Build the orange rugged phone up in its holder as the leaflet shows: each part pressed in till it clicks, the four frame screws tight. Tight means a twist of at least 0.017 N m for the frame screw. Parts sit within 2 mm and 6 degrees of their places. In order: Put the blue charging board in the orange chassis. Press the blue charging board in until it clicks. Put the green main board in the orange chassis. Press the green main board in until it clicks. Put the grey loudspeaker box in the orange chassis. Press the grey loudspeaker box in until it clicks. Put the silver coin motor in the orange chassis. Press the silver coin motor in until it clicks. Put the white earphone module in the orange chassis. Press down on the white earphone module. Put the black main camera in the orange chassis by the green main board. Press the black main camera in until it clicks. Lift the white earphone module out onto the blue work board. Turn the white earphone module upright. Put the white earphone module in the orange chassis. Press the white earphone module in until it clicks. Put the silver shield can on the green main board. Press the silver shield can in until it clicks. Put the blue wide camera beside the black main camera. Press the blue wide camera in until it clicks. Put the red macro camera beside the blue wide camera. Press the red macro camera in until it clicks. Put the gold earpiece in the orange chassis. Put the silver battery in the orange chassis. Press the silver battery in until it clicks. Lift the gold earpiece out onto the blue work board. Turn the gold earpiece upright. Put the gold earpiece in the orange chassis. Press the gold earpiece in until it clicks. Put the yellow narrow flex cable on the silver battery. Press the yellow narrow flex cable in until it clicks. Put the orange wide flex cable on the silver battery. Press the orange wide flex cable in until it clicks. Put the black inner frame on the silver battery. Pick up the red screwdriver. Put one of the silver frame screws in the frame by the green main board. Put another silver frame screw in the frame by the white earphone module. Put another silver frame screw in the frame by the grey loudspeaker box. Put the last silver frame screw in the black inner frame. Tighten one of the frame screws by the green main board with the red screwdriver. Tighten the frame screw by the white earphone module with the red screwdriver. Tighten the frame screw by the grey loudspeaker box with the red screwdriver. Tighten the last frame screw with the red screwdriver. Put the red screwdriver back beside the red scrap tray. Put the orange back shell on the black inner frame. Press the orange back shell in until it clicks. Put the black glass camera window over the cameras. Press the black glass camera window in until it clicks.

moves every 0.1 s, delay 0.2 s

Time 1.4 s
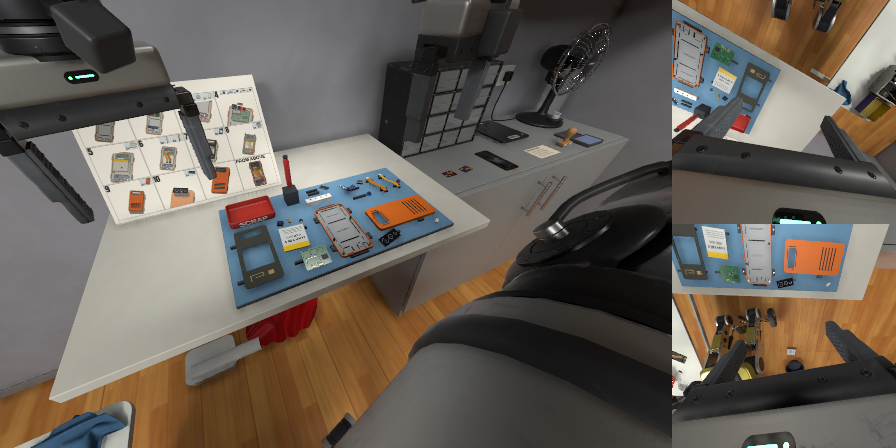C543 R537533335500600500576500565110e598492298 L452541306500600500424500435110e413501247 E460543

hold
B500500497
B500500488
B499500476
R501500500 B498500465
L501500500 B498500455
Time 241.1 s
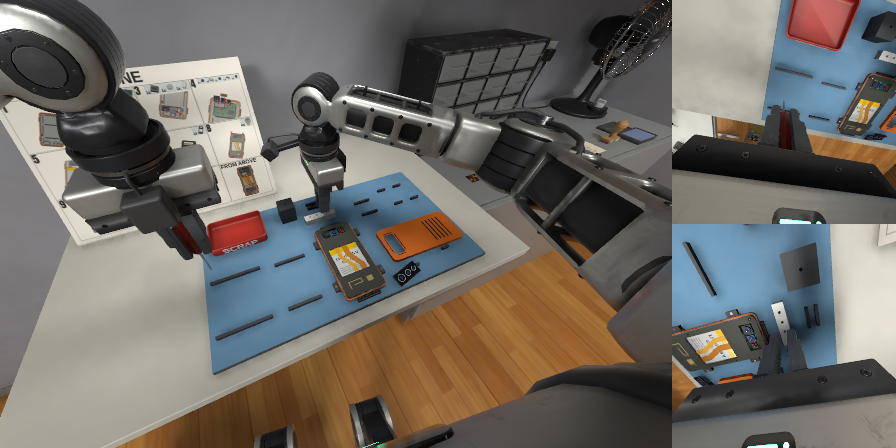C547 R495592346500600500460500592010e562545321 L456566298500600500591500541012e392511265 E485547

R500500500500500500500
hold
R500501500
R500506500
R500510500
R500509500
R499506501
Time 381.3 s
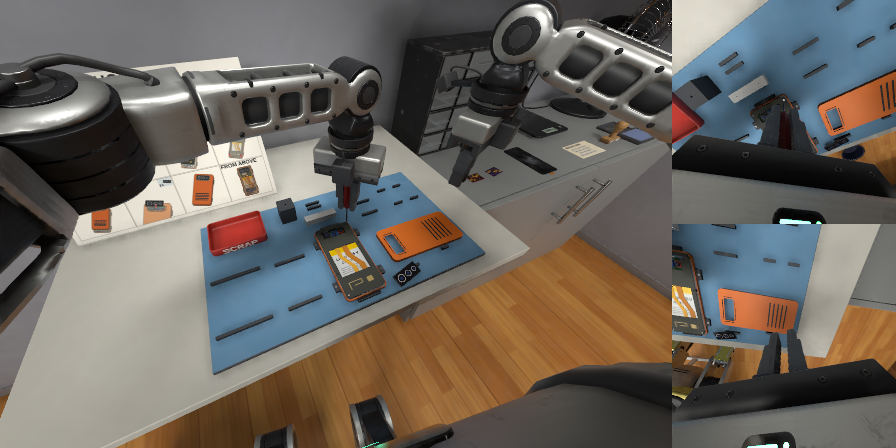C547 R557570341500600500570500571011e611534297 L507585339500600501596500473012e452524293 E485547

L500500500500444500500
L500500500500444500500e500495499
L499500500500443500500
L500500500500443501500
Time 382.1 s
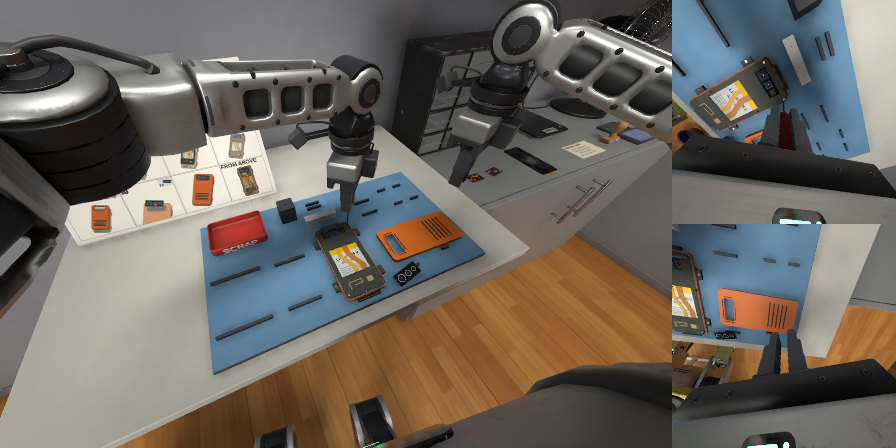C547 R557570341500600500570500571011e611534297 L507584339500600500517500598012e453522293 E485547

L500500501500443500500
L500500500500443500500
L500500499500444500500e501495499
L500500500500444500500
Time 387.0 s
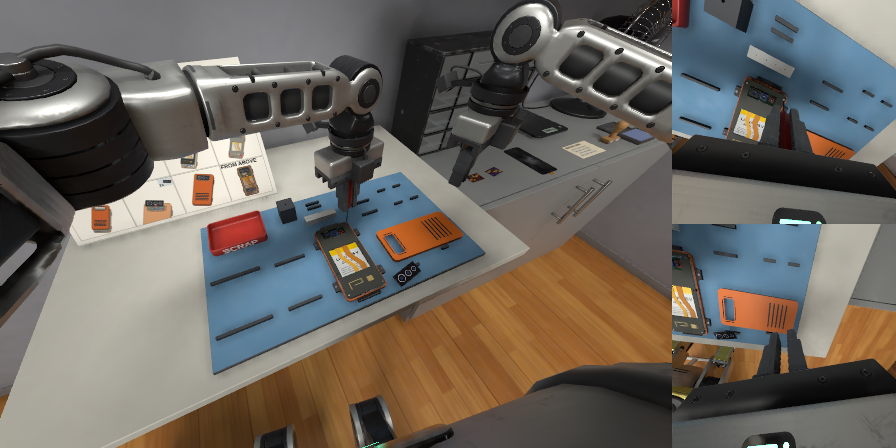C547 R557570341500600500570500571011e611534297 L507584339500600500573500568012e452523293 E485547

L500500500500444500500
L500500500500443500500e501496499
L500500500500443500500
L500500500500444500500
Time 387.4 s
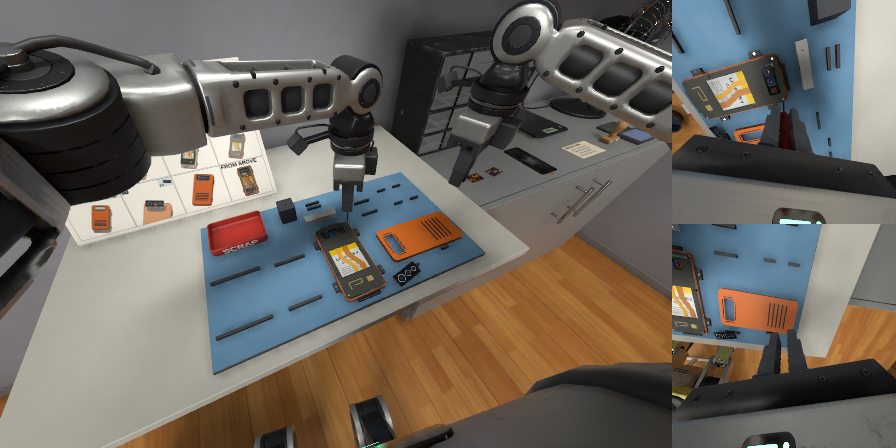C547 R557570341500600500570500571011e611534297 L507584339500600500496500600012e453522293 E485547

L500500500500444500500e502495499
L500500500500444500500
L500499500500443499500e501495500
L500500500500443499500
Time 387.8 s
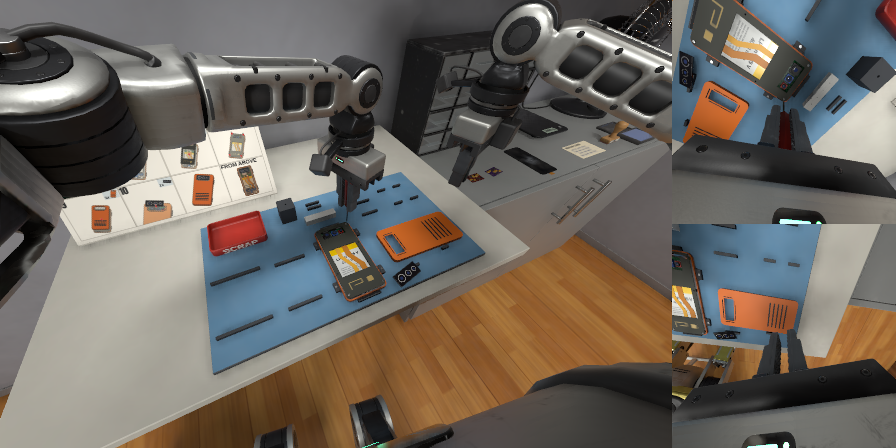C547 R557570341500600500570500571011e611534297 L507584339499600500422500562012e453520293 E485547

L500500500500444500500e503494499
L500500500500444500500
L500500500500444500500
L500500500500443500500e503493498
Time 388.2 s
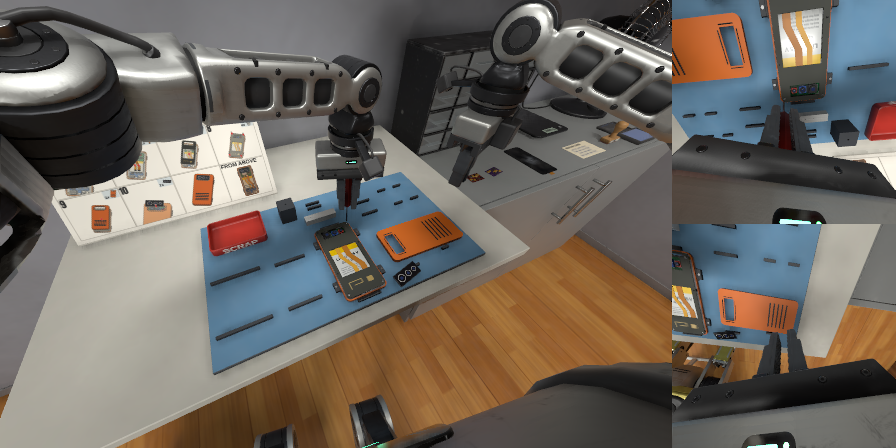C547 R557570341500600500570500571011e611534297 L507584339500600500402500482012e454517292 E485547

L500500500500443500500
L500500500500448500500
L500503500500468500500
L500506500500492500500
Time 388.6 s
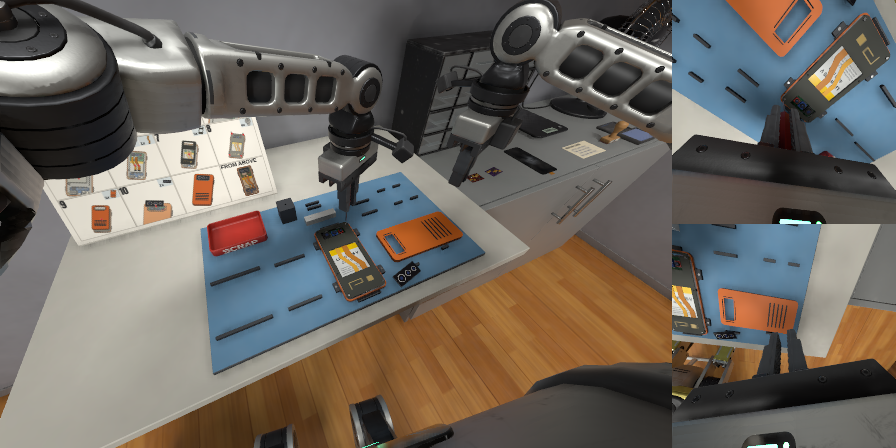C547 R557570341500600500570500571011e611534297 L507584339500600500449500414012e455515292 E485547

L500505500500522500500e499502500
L500503500500545500500e499504501
L499503501500555500500
L499502501500557500500e497505501
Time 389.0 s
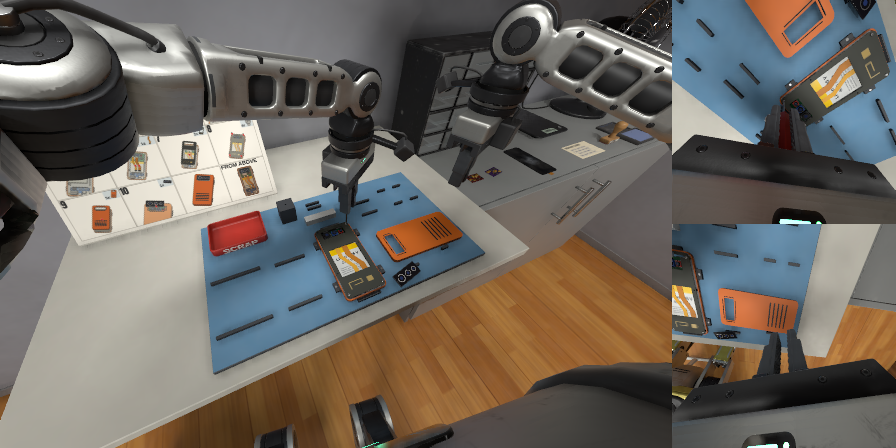C547 R557570341500600500570500571011e611534297 L508586339500600500444500417012e455516292 E485547

L499502501501557500500
L500502501501557500500
L500502502500557500500
L500502502500557500500e500505501
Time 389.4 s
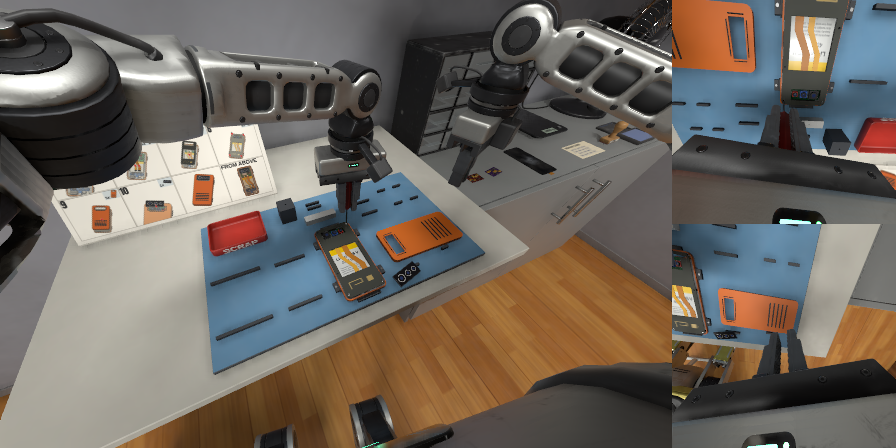C547 R557570341500600500570500571011e611534297 L507586339500600500401500487012e454517292 E485547

L500502501501557499500
L501502501501557499500
L501502501500557500500e500504500
L501502501500557500500
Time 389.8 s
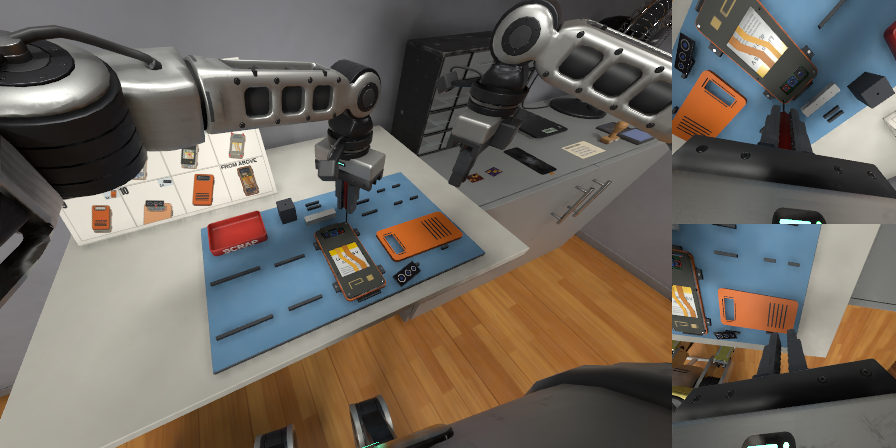C547 R557570341500600500570500571011e611534297 L507586339500600500425500567012e453520293 E485547

L501502501501557499500
L501502501500557499500e498503500
L501502500500557499500
L502502500500557500500
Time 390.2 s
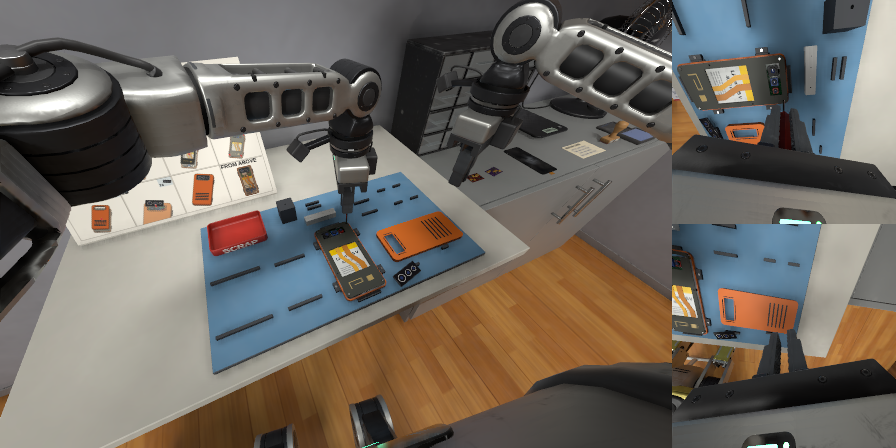C547 R557570341500600500570500571011e611534297 L507585339500600500501500600012e453522293 E485547

L501502500500557500500e499503500
L501502500500557499500
L501502499500557499500
L501502499500557500500
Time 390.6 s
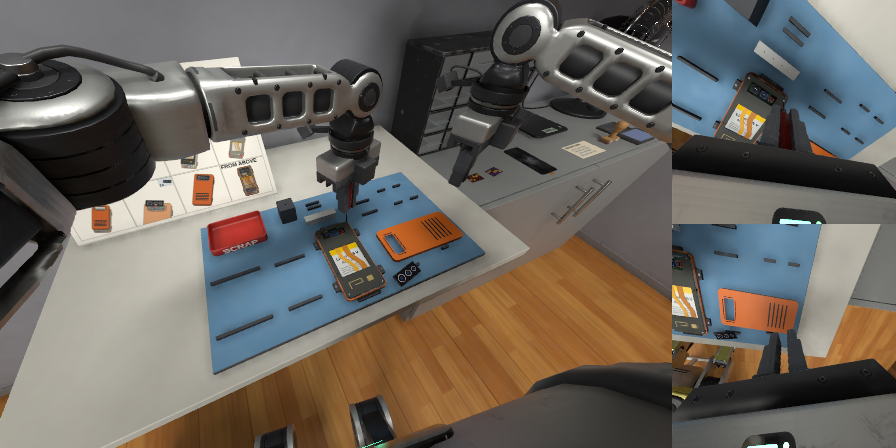C547 R557570341500600500570500571011e611534297 L507586340499600500576500565012e453523293 E485547

L501502499499557500500e501502500
L500502499499554500500
L500502499500534500500
hold
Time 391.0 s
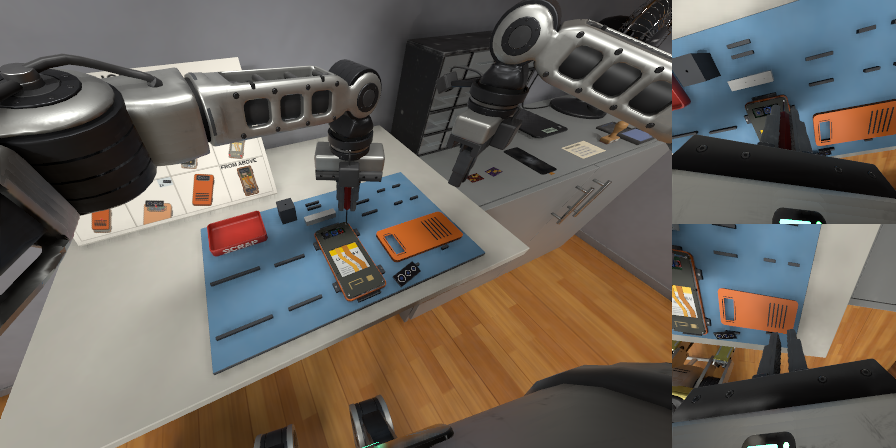C547 R557570341500600500570500571011e611534297 L507586340500600500599500486012e452524293 E485547

L500502499499502500500
hold
hold
L500499499
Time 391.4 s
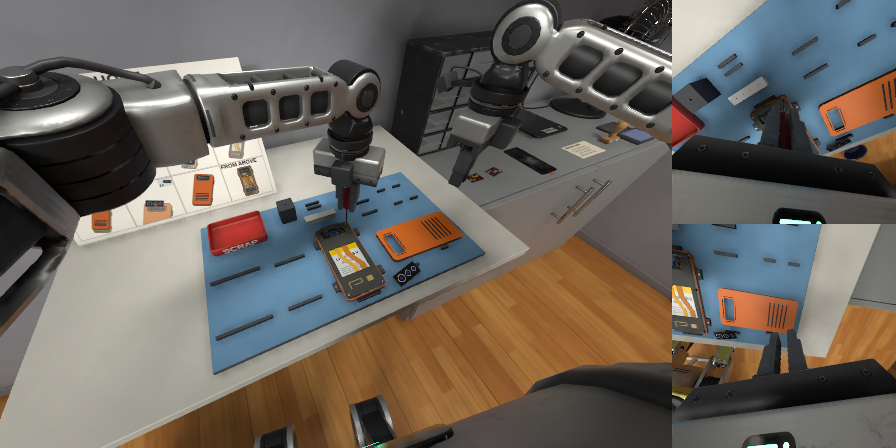C547 R557570341500600500570500571011e611534297 L507586340501600501594500466012e451525293 E485547

L500496499500496501500
L500496499500476500500
L500498500499455500500e502496499
L500499500499446500500
L501499500500444500500
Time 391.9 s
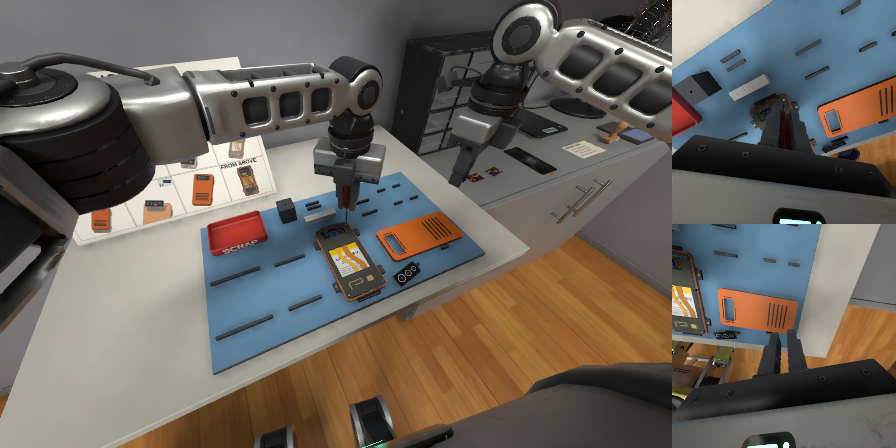C547 R557570341500600500570500571011e611534297 L507585339500600501598500481012e451524293 E485547

L500500500500444500500e502495500
L499500500500444500500
L500500500500443500500
L500500500500443500500
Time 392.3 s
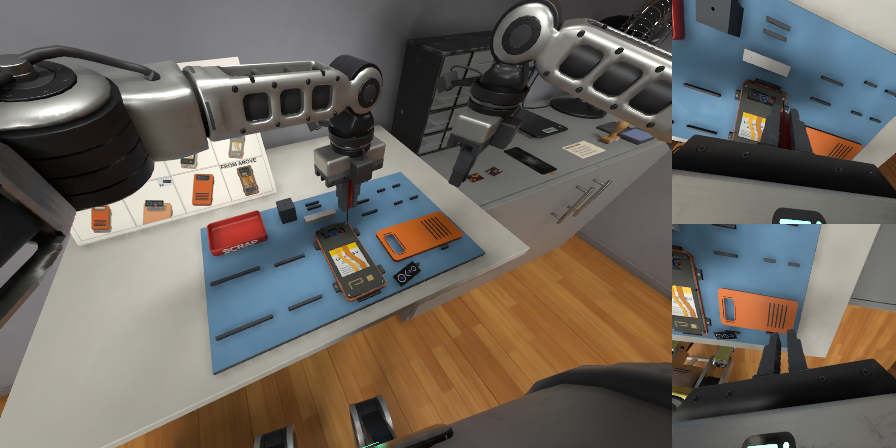C547 R557570341500600500570500571011e611534297 L507585339500600500580500560012e452523293 E485547

L500500500500444500500e501495499
L500500500500444500500
L500500500500443500500
L500500500500443500500e502495499
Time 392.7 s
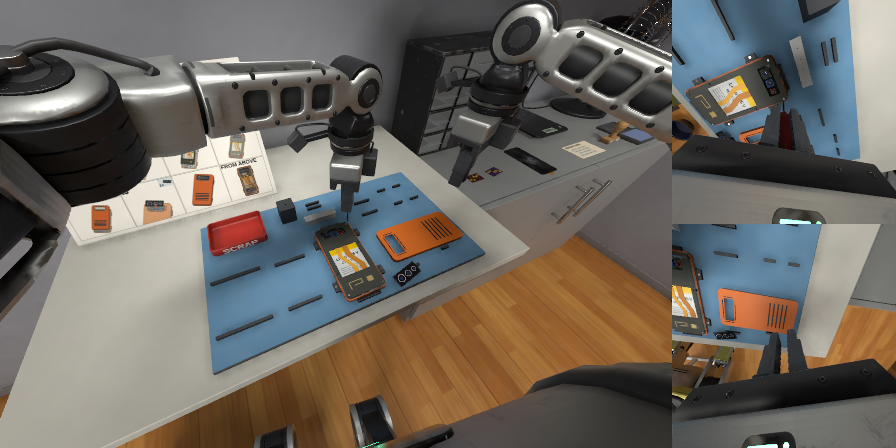C547 R557570341500600500570500571011e611534297 L507584339500600500507500600012e453521293 E485547

L500500500500444500500
L500499500500444500500
L500499500500444499500e502494500
L500500500500443500500
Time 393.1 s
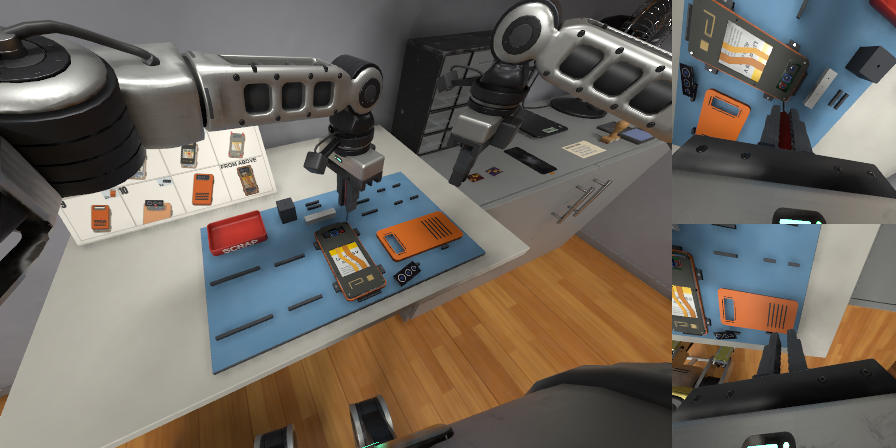C547 R557570341500600500570500571011e611534297 L507584339500600500429500570012e453519293 E485547

L500500500500443500500
L500500500500444500500e503494499
L500500500500444499500
L500500500500444499500
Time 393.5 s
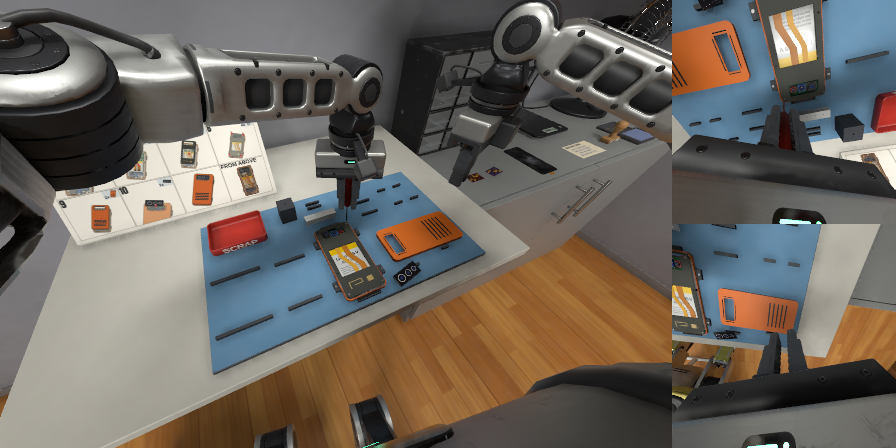C547 R557570341500600500570500571011e611534297 L507584339500600500400500492012e454518292 E485547

L500500500500443500500e503493498
L500501500500447500500
L500504500500468500500
L500508500500492500500
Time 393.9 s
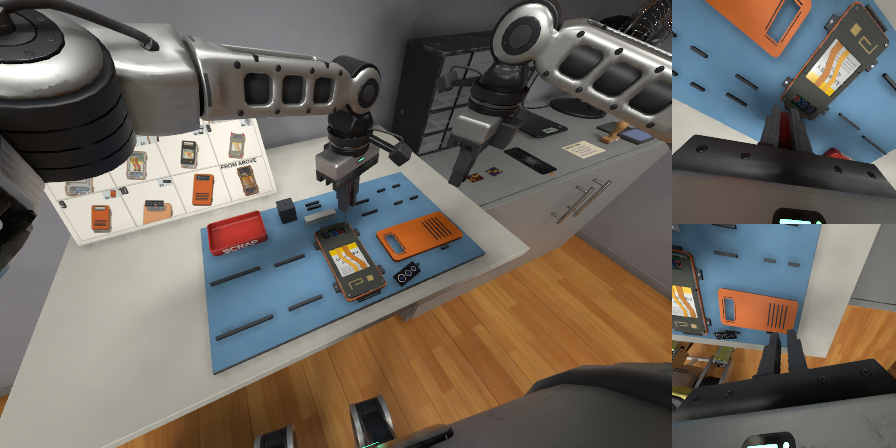C547 R557570341500600500570500571011e611534297 L507585339500600500441500420012e455515291 E485547

L500506500500521500500
L500506501500543500500e499506501
L499505501500553500500e498505501
L500505501501555500500e498506502
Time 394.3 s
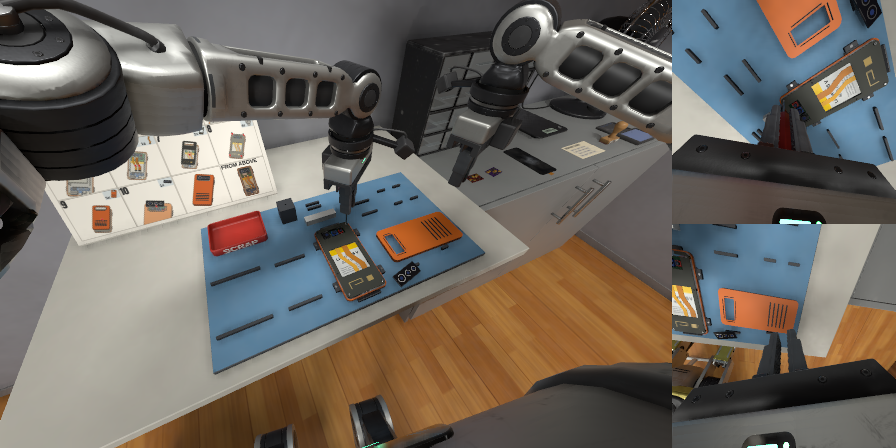C547 R557570341500600500570500571011e611534297 L507586339500600500453500412012e455516292 E485547

L500505501501555500500e497507502
L500505501500555500500e498507501
L500505502500556500500
L500505502500556500500
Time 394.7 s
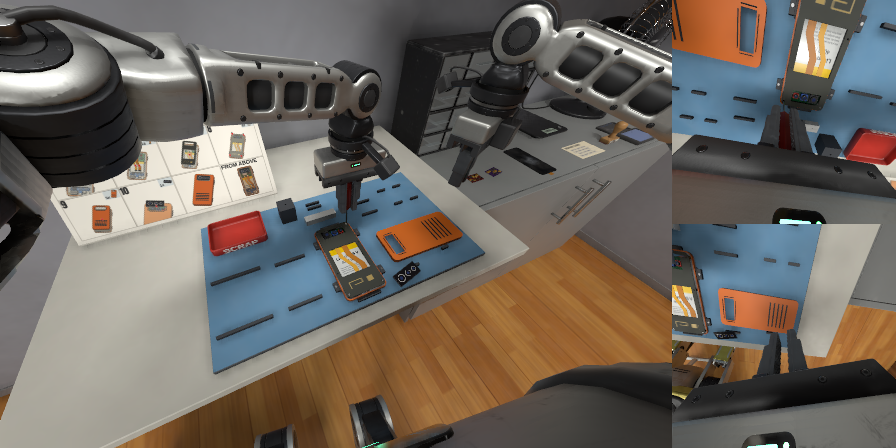C547 R557570341500600500570500571011e611534297 L507586339500600500404500472012e454517292 E485547

L500505501501555499500
L501505501501555499500e498503501
L501505501501555500500
L501505501500555500500
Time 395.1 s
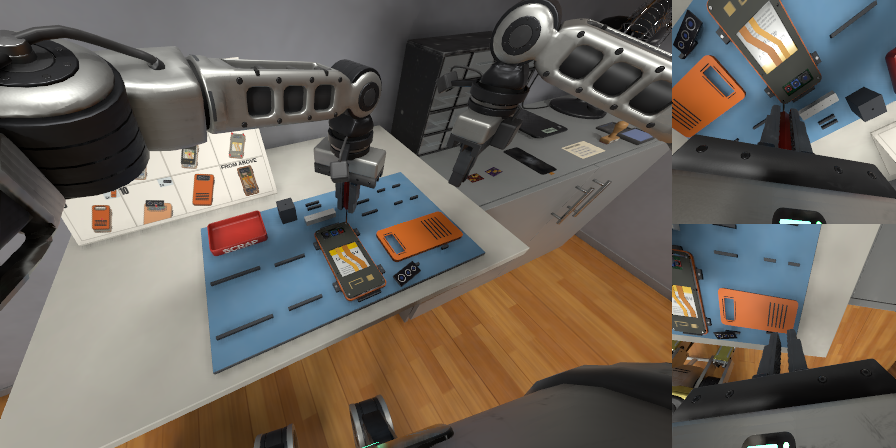C547 R557570341500600500570500571011e611534297 L507586339500600499414500551012e453520293 E485547

L501505501500556499500
L501505501500556499500e498506501
L502505501500555499500e500502500
L502505500500555500500
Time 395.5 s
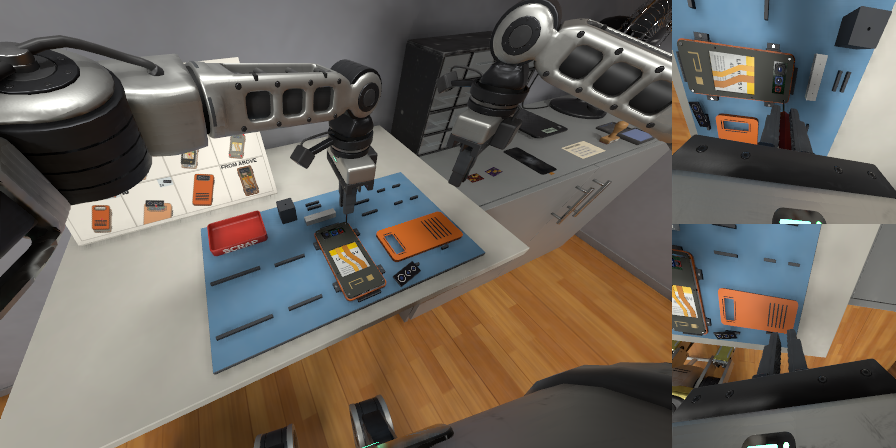C547 R557570341500600500570500571011e611534297 L507586339499600500479500598012e453522293 E485547

L502505500500556500500
L501505500500556499500
L501505500500556499500e497506501
L501505499500556499500e498503501
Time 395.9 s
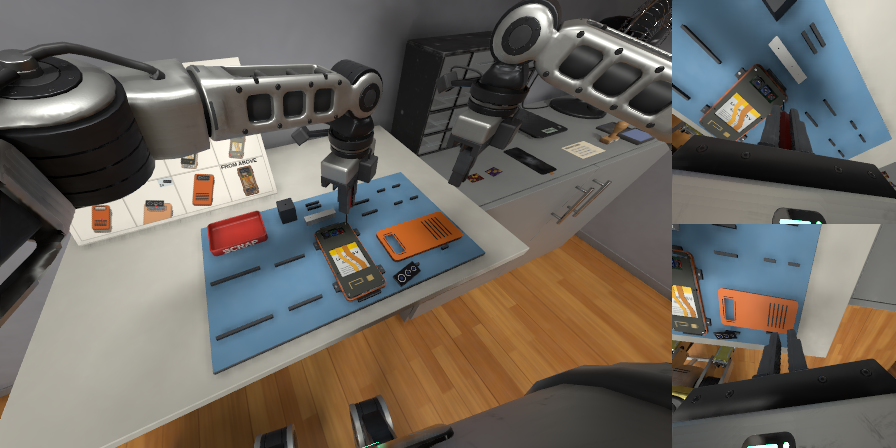C547 R557570341500600500570500571011e611534297 L507586340499600500557501582012e453523293 E485547

L501505499500556500500e499504501
L501505499499556500500e499506500
L501505499499556500500e499506500
L500505499499552500500e501504501
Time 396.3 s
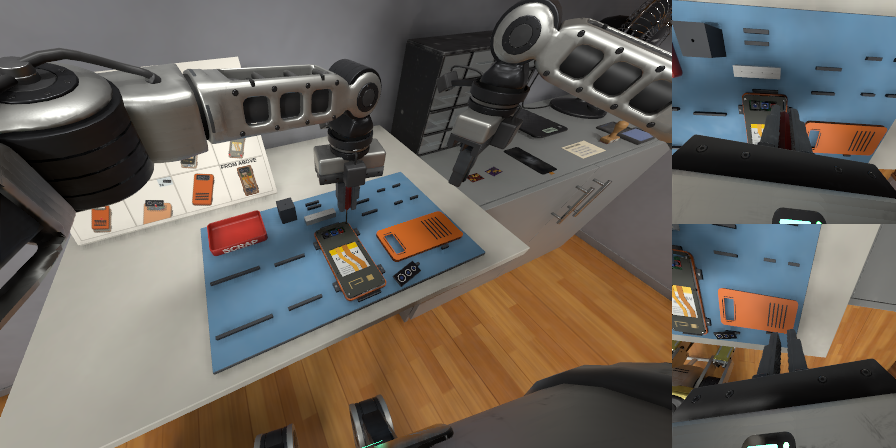C547 R557570341500600500570500571011e611534297 L507586340500600501599500514012e452524293 E485547

L500505499500533500500
L500505499500513500500
hold
hold
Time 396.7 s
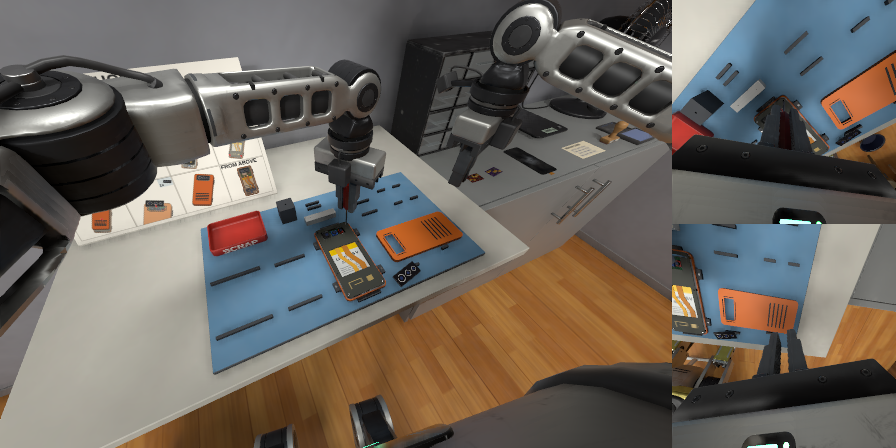C547 R557570341500600500570500571011e611534297 L507586340500600501586500450012e452525293 E485547

L500500499
L500496499499498501500
L500495499499480500500
L500497499500459500500
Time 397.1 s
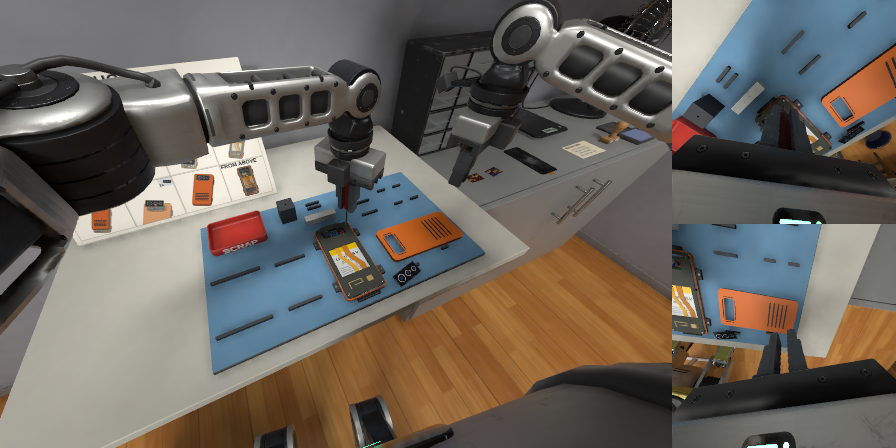C547 R557570341500600500570500571011e611534297 L507585339500600501585500448012e451525293 E485547

L500499501500450500500e501495499
L500500501500449500500
L500500500500448500500
L500500500500448500500
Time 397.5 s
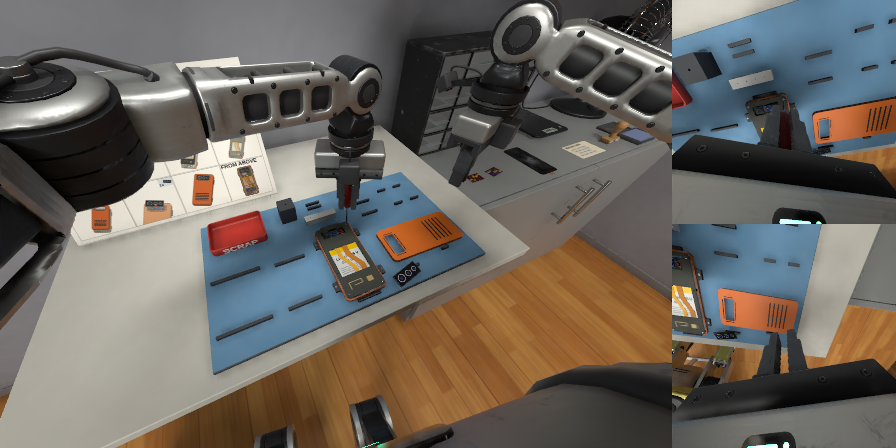C547 R557570341500600500570500571011e611534297 L507584339500600500600500505012e452524293 E485547

L500500500500449500500e502497500
L500501500500452500500
L500504500500470500500
L499508500499493500500
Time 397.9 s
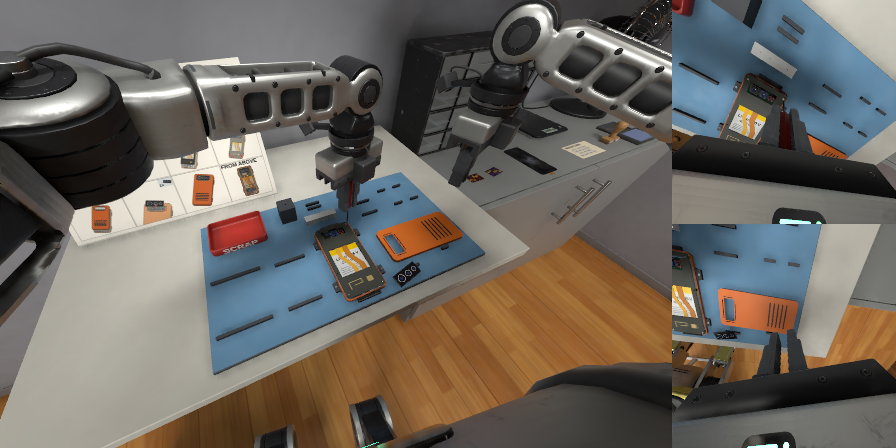C547 R557570341500600500570500571011e611534297 L507584339500600500568500574012e452523293 E485547

L500506500500520500500e500502500
L500505500500540500500e500501500
L500505500500549500500
L499505500500552500500
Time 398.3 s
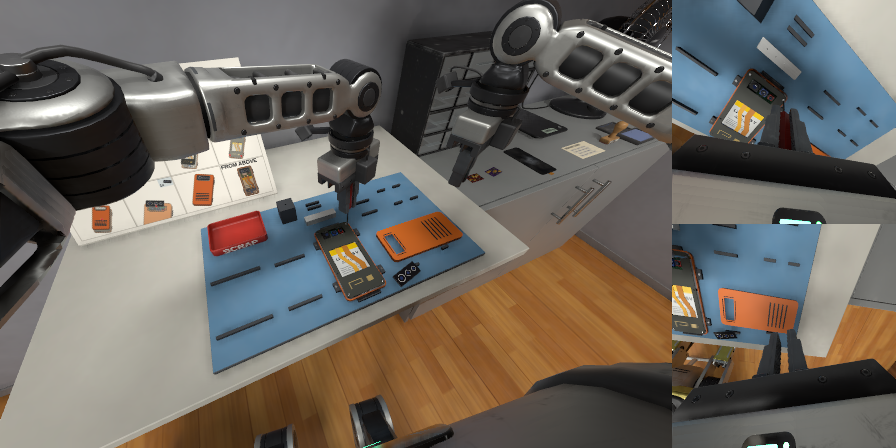C547 R557570341500600500570500571011e611534297 L507585340500600501570500571012e453523293 E485547

L499505500500552501500
L499505500500548501500e500502500
L500505499499531500500
hold
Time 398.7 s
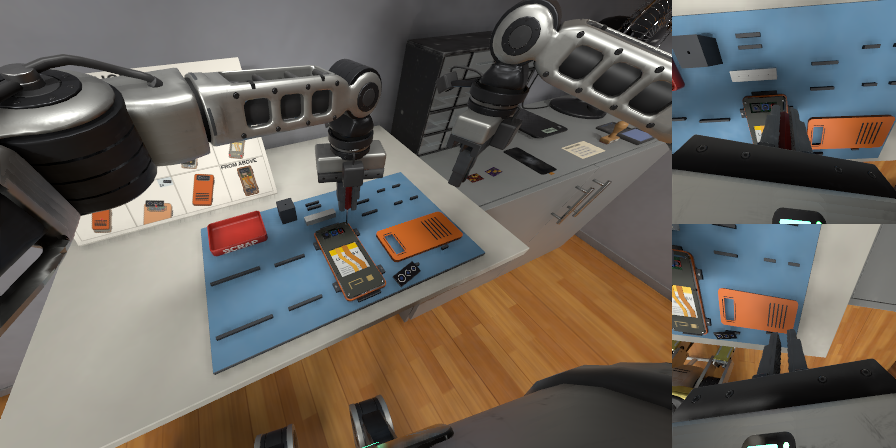C547 R557570341500600500570500571011e611534297 L507585340500600501600500504012e452525293 E485547

hold
L500505499500501500500
hold
hold
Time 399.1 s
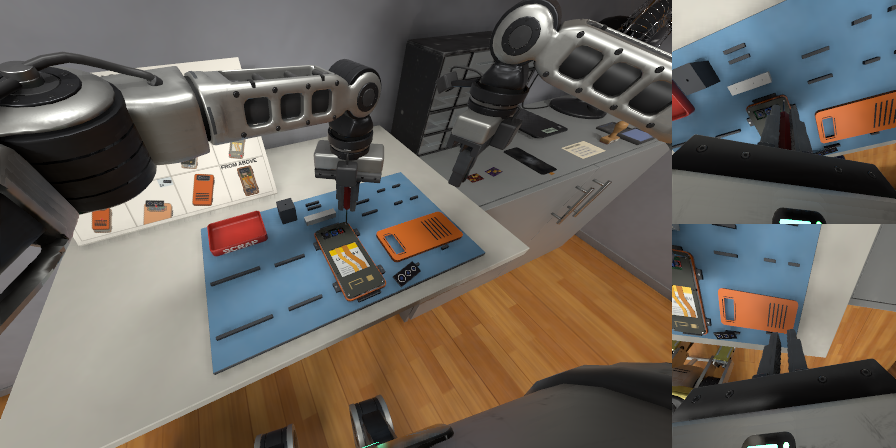C547 R557570341500600500570500571011e611534297 L507586340500600501599500486012e452524293 E485547

L500497499
L499490500499500500500
L490483502499496500500
L478481505500490500500
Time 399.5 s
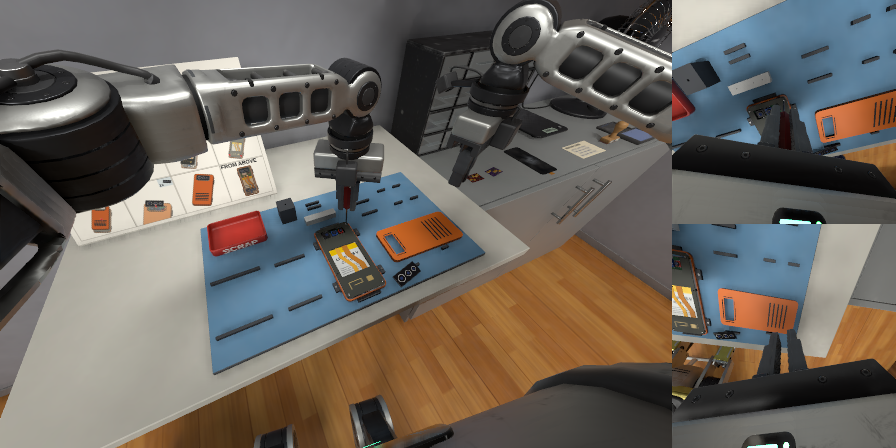C548 R557570341500600500570500571011e611534297 L507584339500600500599500486012e452524293 E485547

L464482508500483500500
L454485510500477500500
L449489511500474500500e465491495
L451494511499475500500e470493494
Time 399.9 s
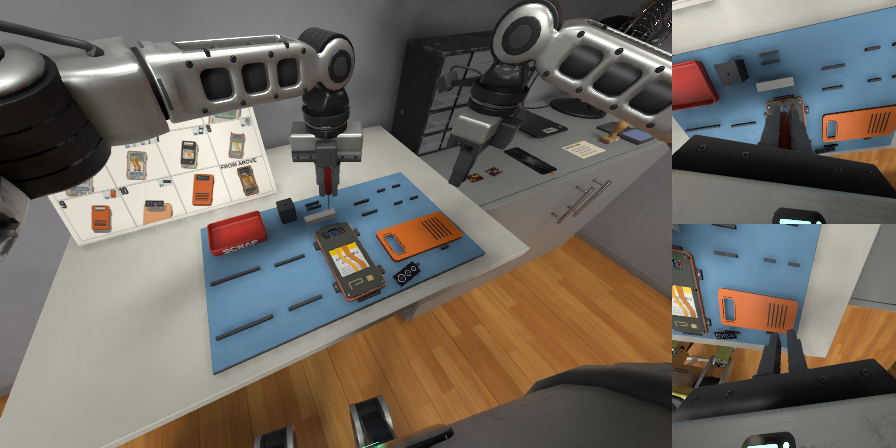C547 R557570341500600500570500571011e611534297 L495577342500600500600500506012e444520293 E485547

L461501509499481500500
L473506506500488501500
L486505503500494501500
hold
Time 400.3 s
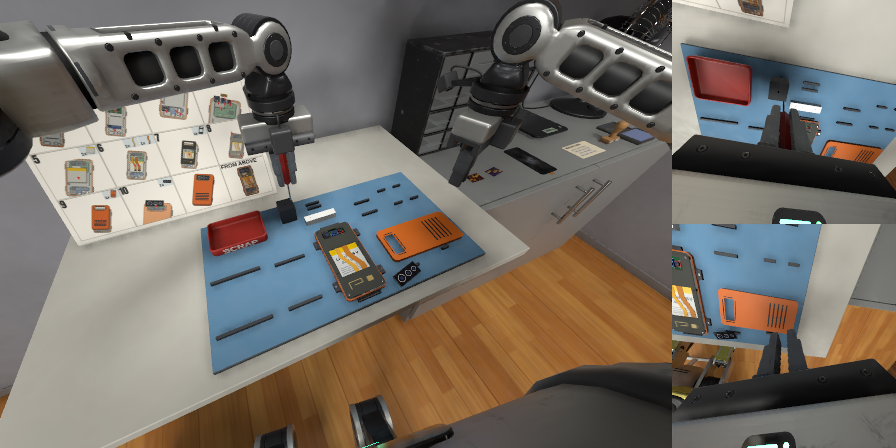C547 R557570341500600500570500571011e611534297 L476575346501600500593500538012e431518291 E485547

L500500500
hold
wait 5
L501504500
L501507499
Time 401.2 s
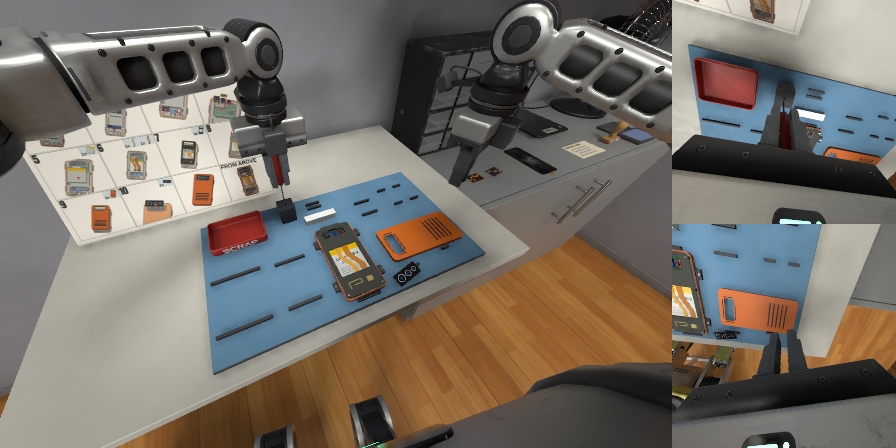C547 R557570341500600500570500571011e611534297 L474576347500600500591500541012e429518290 E485547

L500508500
L499506500
L500505500
L500506500
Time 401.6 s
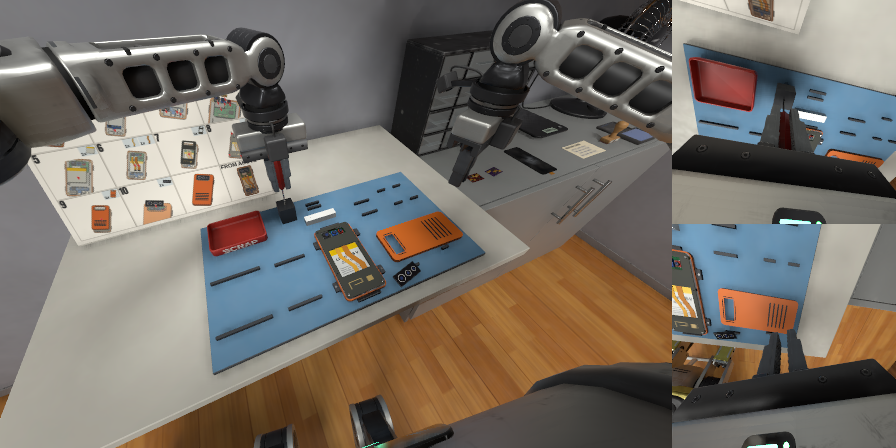C547 R557570341500600500570500571011e611534297 L474579347500600500591500541012e429520290 E485547

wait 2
L500503500
L500501500
hold
L501501501
